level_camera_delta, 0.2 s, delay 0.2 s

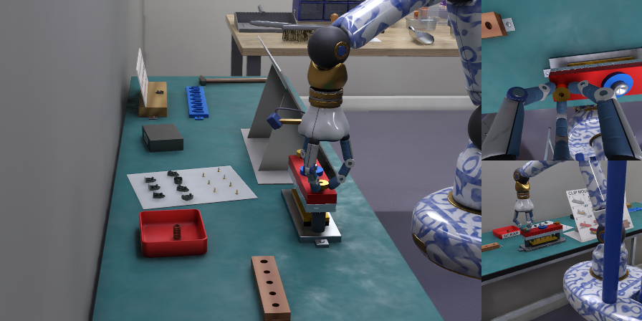R 160 511 1323, 0 100 0, 52 0 86, 23, tips 0 -19 146, 17 10 145, -17 10 145. Base. Camera 623, 1 34 94, 100 -2 0

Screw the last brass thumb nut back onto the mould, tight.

R501499500500505500485t500509496i487495494m511492494 B500500500
